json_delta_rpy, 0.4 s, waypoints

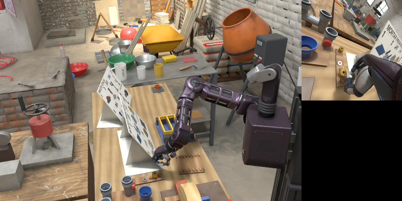R 487 53 109, 0 2 -100, 98 -21 -1, 10, tips 15 23 91, 15 54 92, 6 37 53, -9 36 47, -18 35 43. Base. Camera 225 1069 1031, 24 -84 -48, -97 -25 -6

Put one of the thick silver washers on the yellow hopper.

{"arm": {"position": {"x": -50.1, "y": -83.9, "z": 12.1}, "rotation": {"roll": 0.7, "pitch": 1.7, "yaw": 13.3}, "grip": 0.00, "thumb": {"thumb_x": 0.2, "thumb_y": 3.4, "thumb_z": -2.6}, "index": {"index_x": 0.7, "index_y": -5.0, "index_z": -2.4}, "middle": {"middle_x": 0.0, "middle_y": 0.1, "middle_z": 0.0}, "ring": {"ring_x": -0.2, "ring_y": 0.2, "ring_z": -0.2}, "little": {"little_x": 0.4, "little_y": 0.0, "little_z": -0.1}}, "base": {"forward": 0.0, "left": 0.1, "turn_left": 0.0}}
